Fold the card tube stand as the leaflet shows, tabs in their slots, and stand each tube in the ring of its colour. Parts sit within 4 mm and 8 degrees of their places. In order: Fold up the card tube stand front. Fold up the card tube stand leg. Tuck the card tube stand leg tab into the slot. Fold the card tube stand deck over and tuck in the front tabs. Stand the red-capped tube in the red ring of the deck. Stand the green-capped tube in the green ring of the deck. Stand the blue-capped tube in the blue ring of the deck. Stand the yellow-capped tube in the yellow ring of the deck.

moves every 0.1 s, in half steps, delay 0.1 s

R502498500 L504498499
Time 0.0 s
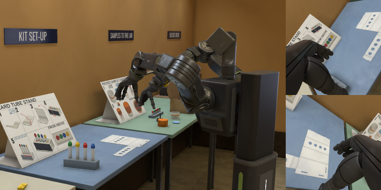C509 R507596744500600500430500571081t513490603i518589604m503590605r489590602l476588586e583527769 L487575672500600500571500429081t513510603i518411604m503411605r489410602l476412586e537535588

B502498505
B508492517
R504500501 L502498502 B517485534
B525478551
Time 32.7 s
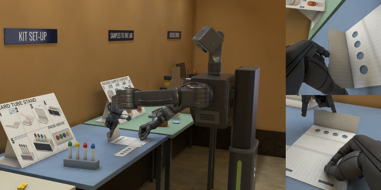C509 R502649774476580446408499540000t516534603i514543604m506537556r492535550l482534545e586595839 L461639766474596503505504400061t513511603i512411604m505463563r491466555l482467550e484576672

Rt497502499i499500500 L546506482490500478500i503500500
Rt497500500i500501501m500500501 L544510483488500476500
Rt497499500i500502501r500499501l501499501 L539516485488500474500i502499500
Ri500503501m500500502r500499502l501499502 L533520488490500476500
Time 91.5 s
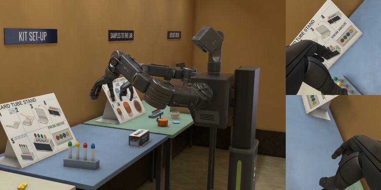C509 R476601817499600500405499469028t513511605i513567605m505536563r491534555l482533550e570566837 L459576680501600499585498448081t512510603i518411604m503410605r490410602l476412586e518558608

B497533530
B496542539
B495551547
B494558553
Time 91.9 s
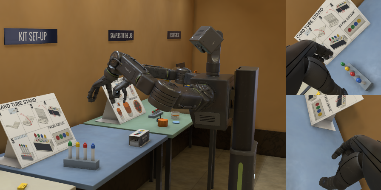C509 R463601791499600499408499460028t513511605i513567605m505536563r491534555l482533550e553566818 L458576654501600499590498456081t512510603i518411604m503410605r490410602l476412586e525558584

B493563558
B492566561
B491567562
B492566561
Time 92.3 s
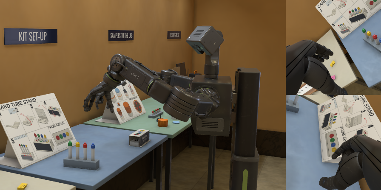C509 R445601742499600499416499445028t513511605i513567605m505536563r491534555l482533550e529566783 L463576605501600499596498471081t512510603i518411604m503410605r490410602l476412586e541558547

B492562558
B493557554
B494551547
B496542539
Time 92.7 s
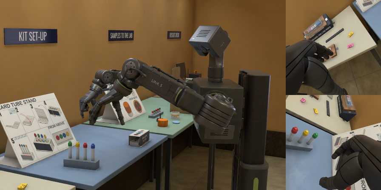C509 R436601691499600500426499432028t513511605i513567605m505536563r491534555l482533550e512566747 L477576560501600500599499487081t512510603i518411604m503410605r490410602l476412586e561558517

B497532530
B498522520
B500511510
hold
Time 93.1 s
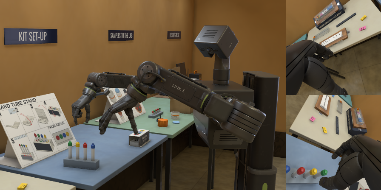C509 R435601667499600500432499427028t513511605i513567605m505536563r491534555l482533550e507566732 L486576539501600500600499495081t512510603i518411604m503410605r490410602l476412586e571558505

hold
hold
hold
hold
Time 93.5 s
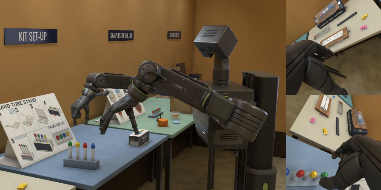C509 R435601668500600499432499427028t513511605i513567605m505536563r491534555l482533550e507566732 L485576540502600500600498495081t512510603i518411604m503410605r490410602l476412586e571558506

hold
hold
hold
E496500
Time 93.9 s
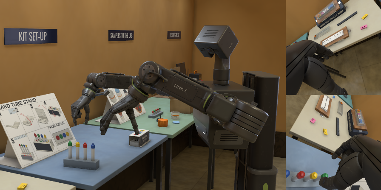C509 R435601667499600499432499427028t513511605i513567605m505536563r491534555l482533550e507566732 L485576539502600500600498495081t512510603i518411604m503410605r490410602l476412586e571558505

E482498
E457496
E427493
E396491
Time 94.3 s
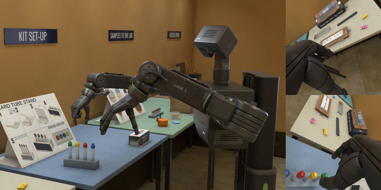C509 R435601667499600499432499427028t513511605i513567605m505536563r491534555l482533550e507566732 L485576539502600500600498495081t512510603i518411604m503410605r490410602l476412586e571558505

E370488
E349487
E335485
E328485
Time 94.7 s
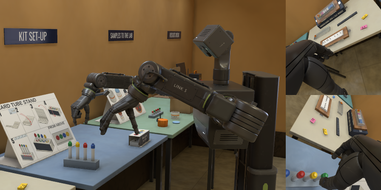C509 R435601667499600499432499427028t513511605i513567605m505536563r491534555l482533550e507566732 L485576539502600500600498495081t512510603i518411604m503410605r490410602l476412586e571558505

E330485
E339485
E355487
E378489
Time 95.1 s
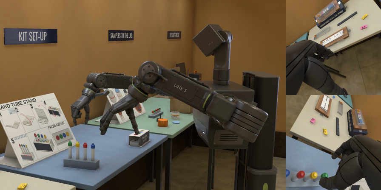C509 R435601667499600499432499427028t513511605i513567605m505536563r491534555l482533550e507566732 L485576539502600500600498495081t512510603i518411604m503410605r490410602l476412586e571558505

E406492
E439494
hold
hold
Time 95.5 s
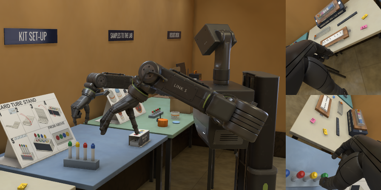C509 R435601667499600499432499427028t513511605i513567605m505536563r491534555l482533550e507566732 L485576539502600500600498495081t512510603i518411604m503410605r490410602l476412586e571558505

hold
hold
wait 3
Rt500499500i500502500
Rt499494501i501508501m500501511
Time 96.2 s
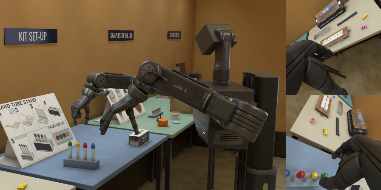C509 R435601667499600499432499427028t513511605i513568605m505536563r491534555l482533550e507566732 L485576539502600500600498495081t512510603i518411604m503410605r490410602l476412586e571558505

Rt499487501i504515501m499512529
Rt500482499i505515500m500538539
Rt501485498i506513498m501546529
hold
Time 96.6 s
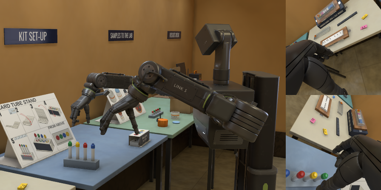C509 R435601667499600499432499427071t513493604i518586605m504568604r491534555l482533550e507566732 L485576539502600500600498495081t512510603i518411604m503410605r490410602l476412586e571558505

Rt500496499m501521501
hold
hold
R502502501m500500499
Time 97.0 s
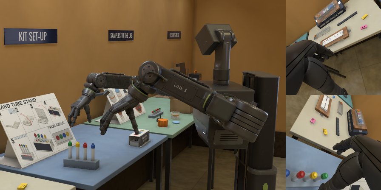C509 R435601667499600499432499427081t513489603i520589604m505589605r491534555l482533550e507566732 L485576539502600500600498495081t512510603i518411604m503410605r490410602l476412586e571558505

R505514498500502500500t500505501i500495501m500495500
R511534497500504500500t500507501i500493501m500492500
R519560495500506500500t500512501i500489501m500488501
R524578493501506498500t500513500i500488500m500488500
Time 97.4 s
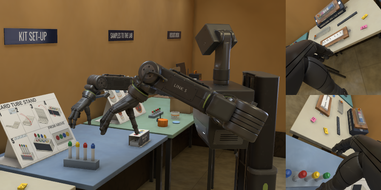C509 R436606667499600500431499428071t513497605i520581606m505580605r491534555l482533550e508568733 L485576539502600500600498495081t512510603i518411604m503410605r490410602l476412586e571558505

R527576492501500498500t500512500i500489500m500488500
R526560494500494500500t500512500i500490500m500488500
R519534495500492500500t500507500i500489500m500489500
R511516497t500505500i500496500m500495500
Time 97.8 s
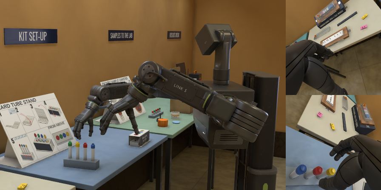C509 R440617665500600500432500427041t513512605i520567606m505565605r491534555l482533550e509573735 L485576539502600500600498495081t512510603i518411604m503410605r490410602l476412586e571558505

Rt500504500i500495500m500497500
hold
Rm500498500
Rt500512498i499493499m500493498r500500499l501500499
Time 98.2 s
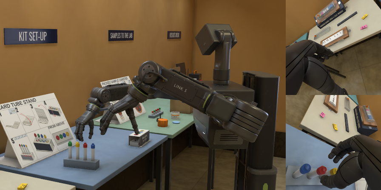C509 R440617665500600500432500426034t513515605i520562606m505562605r491534555l482533550e509573734 L485576539502600500600498495081t512510603i518411604m503410605r490410602l476412586e571558505

R502504501t500502500i500500499m500500499r500500501l501500501
R502516501i500501500m500502500
R500532500r500500501l500500501
R500546500
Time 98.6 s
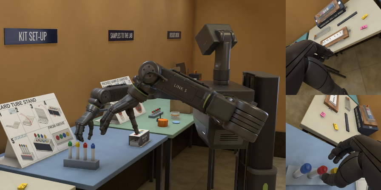C509 R440620665500600500432500426031t513518605i520561605m505561605r492534556l482533550e509574734 L485576539502600500600498495081t512510603i518411604m503410605r490410602l476412586e571558505

R500550500e499512497
R502548501t500499500e501516498
R502536501e499510497
hold
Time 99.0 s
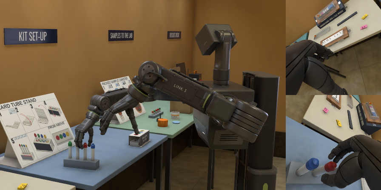C509 R440628665500600500432500426032t513517605i520561605m505562605r492534556l482532550e509577734 L485576539501600500600498495081t512510603i518411604m503410605r490410602l476412586e571558505

hold
hold
Rt500505500i500495500m500496500
hold
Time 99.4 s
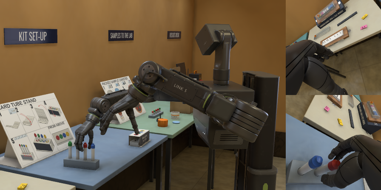C509 R440629665500600500432500426030t513518605i520560606m505561605r492534556l482532550e509577734 L485576539502600500600498495081t512510603i518411604m503410605r490410602l476412586e571558505

Rt500505500i500494500m500496500
Rt500505500i500494500m500496500
Rt500504500i500494500m500496500
Rt500504500i500494500m500496500
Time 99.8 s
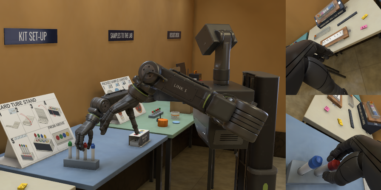C509 R440629665500600500432500426017t513524605i520552606m505555605r492534556l482532550e509577734 L485576539502600500600498495081t512510603i518411604m503410605r490410602l476412586e571558505

Rt500505500i500494500m500496500
Rt500505500i500494500m500496500
Rt500500499i500499499m500496500
Rt500499499m500496500
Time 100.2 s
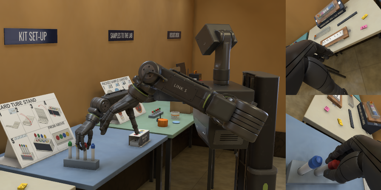C509 R440629665500600500432500426010t512527605i520548606m505550605r492534556l482532550e509577734 L485576539502600500600498495081t512510603i518411604m503410605r490410602l476412586e571558505

R502500501m500495500
Rm500499500
Rt501507498i499497499m500499499r500500499l500500499
Rt501511498i499496499m500499499r500500497l501500498
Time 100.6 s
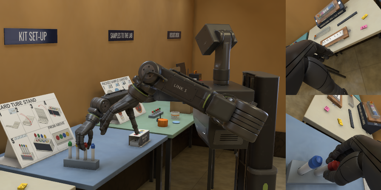C509 R440629665500600500432500426010t513526604i520548605m505548605r492534556l482532550e508577734 L485576539502600500600498495081t512510603i518411604m503410605r490410602l476412586e571558505

Rt500508498m500498499
Rt500508498i499495499m500497498r500500497l501500498
Rt500509498i499494498m500496498l501500498
Rr500500498
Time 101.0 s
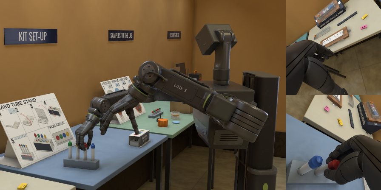C509 R440629665500600500432500426008t512528604i520548605m505549605r492534552l483533547e508577734 L485576539502600500600498495081t512510603i518411604m503410605r490410602l476412586e571558505

Rr500500498l500500498
Rt501509497r500500498l500500498
hold
Rt502509497r500500498l500501498
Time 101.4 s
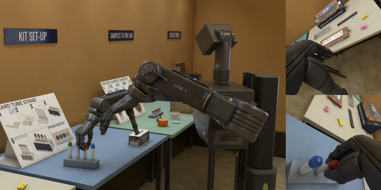C509 R440629665500600500432500426008t512528604i520548605m506549605r492534550l483533545e508577734 L485576539502600500600498495081t512510603i518411604m503410605r490410602l476412586e571558505

hold
hold
R504486502r500501499l500501499
R504470502499500502500
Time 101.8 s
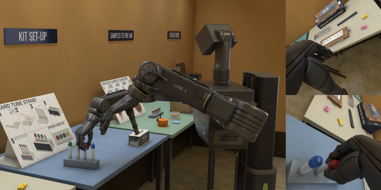C509 R440629665500600500432500426008t513528604i520548605m506549605r492534549l482534544e509577734 L485576539502600500600498495081t512510603i518411604m503410605r490410602l476412586e571558505

R502448501
R503430499
R503410499r500501499l500501499
R504392502
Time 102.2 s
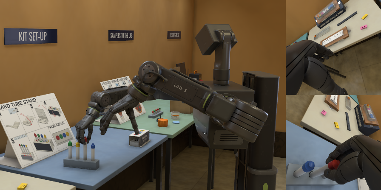C509 R440618665499600500432499426008t513528604i520548605m506549605r492535548l482535543e509573735 L485576539502600500600498495081t512510603i518411604m503410605r490410602l476412586e571558505

R513388518500504500500
R525392541500508500500e526456528
R544416570500518500500e548462549
R557444591500526500500t501511497i499494498m499495498r499501499
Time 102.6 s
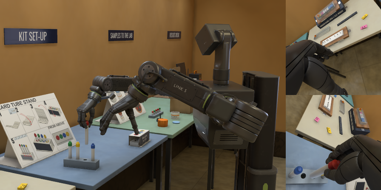C509 R443601670499600500429499429008t513528604i520548605m506549605r492535547l482535542e513566739 L485576539502600500600498495081t512510603i518411604m503410605r490410602l476412586e571558505

R566472607500534500500t501512496i499493497m499494497
R569488616501534498500t502513495
R570496617501534498500t502514495i498492497m500494497
R572500618501534498500m500494498
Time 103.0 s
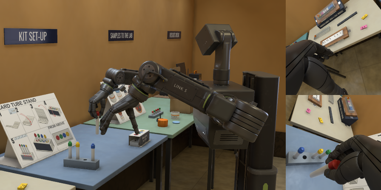C509 R454597689499600500417499444007t512528604i520547605m505548604r491536547l482535542e528566751 L485576539502600500600498495081t512510603i518411604m503410605r490410602l476412586e571558505

R572500618501534498500t502513496
R572500618501534498500
R572500618501534498500
R572502618500534500500
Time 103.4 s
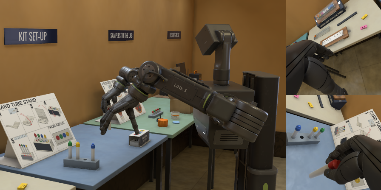C509 R465597708499600500408499462007t513528604i520547605m505548605r491536547l482535542e547568760 L485576539502600500600498495081t512510603i518411604m503410605r490410602l476412586e571558506

R572502618500534500500
R572502618501532498500
R572500618501532498500
R572500618501534498500e603520500 Le500498500
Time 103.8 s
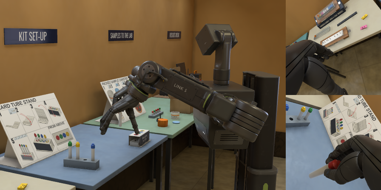C509 R477597728499600500402499480007t513528604i520547605m505548605r491536547l482535542e567570763 L485576539502600500600498495081t512510603i518411604m503410605r490410602l476412586e571558506

R572500618501534498500
R571502615500534500500
R564514604500532500500
R553530586500528500500
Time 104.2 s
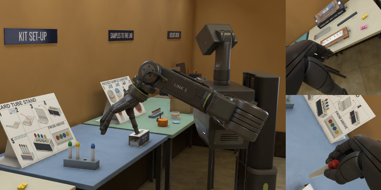C509 R489598747499600500400499500007t513528604i520547605m505548605r491536547l482535542e583573761 L485576539502600500600498495081t512510603i518411604m503410605r490410602l476412586e571558506

R538552560501522503500
R523570533501516503500t501509497i499493498m500496498e541512488
R513572514500510504500i499494498
R505562503
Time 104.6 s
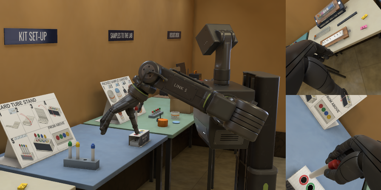C509 R493608755498600500401498510007t512528604i520547605m505548605r491536547l482535542e591575759 L485576539502600500600498495081t512510603i518411604m503410605r490410602l476412586e571558506

R503540499
R503520499500502500500
hold
hold
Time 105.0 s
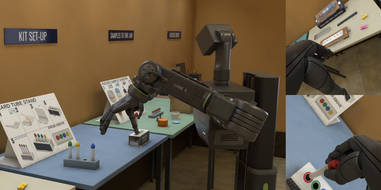C509 R494613755497600500401497512007t512528604i520547605m505548605r491536547l482535542e592575759 L485576539502600500600498495081t512510603i518411604m503410605r490410602l476412586e570558506

hold
hold
hold
R501498498
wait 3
R503502499
R504504497
R504506497
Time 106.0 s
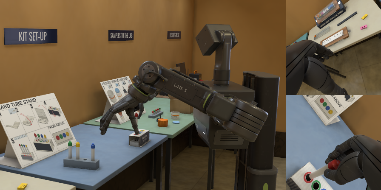C509 R493613755497600500401497512007t512528604i520547605m505548605r491536547l482535542e592575759 L485576539502600500600498495081t512510603i518411604m503410605r490410602l476412586e570558506

R504506497
R504504497499500502500
hold
R503504499
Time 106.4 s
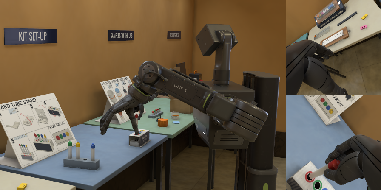C509 R494615754497600499401497512007t512528604i520547605m505548605r491536547l482535542e593575759 L485576539502600500600498495081t512510603i518411604m503410605r490410602l476412586e570558506

R503508499
R503512499
R503512499
hold
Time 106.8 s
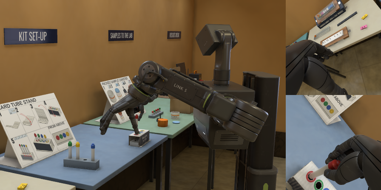C509 R494616754496600499401497512007t512528604i520547605m505548605r491536547l482535542e593575758 L485576539502600500600498495081t512510603i518411604m503410605r490410602l476412586e570558506

hold
Rt501509498i498493498m500497499
hold
hold
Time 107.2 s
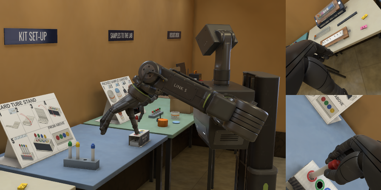C509 R494617754496600499401497512008t512527604i520547605m505548605r491536547l482535542e593575758 L485576539502600500600498495081t512510603i518411604m503410605r490410602l476412586e570558506

R502512501498500499500
R502522501
R502534501499500497500
R502536501e497504501
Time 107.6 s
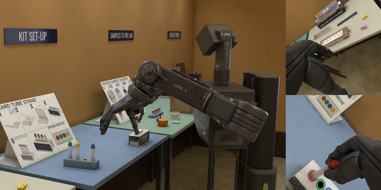C509 R494619754497600499401497512008t512527604i520547605m505548605r491536547l482535542e593575759 L485576539502600500600498495081t512510603i518411604m503410605r490410602l476412586e570558506

R503536499e500508500
R503532499
R504530497
R504528497502500501500
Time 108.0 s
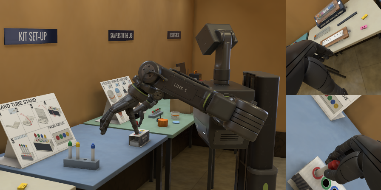C509 R494625754498600499401498512008t512527604i520547605m505548605r491536547l482535542e592576759 L485576539501600500600498495081t512510603i518411604m503410605r490410602l476412586e571558506

R504524497
R503520499
hold
Rt503510497
